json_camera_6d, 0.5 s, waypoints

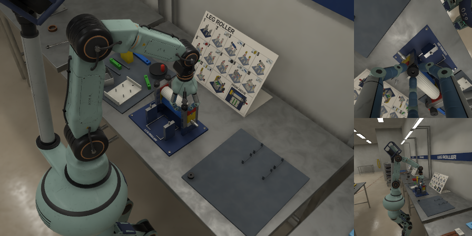R 29 -47 1416, 1 66 75, -85 -39 35, 29, tips 0 -23 146, 19 11 147, -19 11 146. Base. Camera 2076, 0 -66 -75
{"arm": {"position": [0.029, -0.047, 1.416], "rotation": [-0.520, 0.646, -0.559, -0.854, -0.389, 0.345], "gripper": 0.029, "thumb": [0.000, -0.023, 0.146], "index": [0.019, 0.011, 0.147], "middle": [-0.019, 0.011, 0.146]}, "base": [0.000, 0.000, 0.000]}

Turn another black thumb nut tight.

{"arm": {"position": [0.028, -0.047, 1.416], "rotation": [0.304, 0.719, -0.625, -0.953, 0.232, -0.197], "gripper": 0.019, "thumb": [0.000, -0.019, 0.146], "index": [0.014, 0.008, 0.146], "middle": [-0.015, 0.009, 0.146]}, "base": [0.000, 0.000, 0.000]}
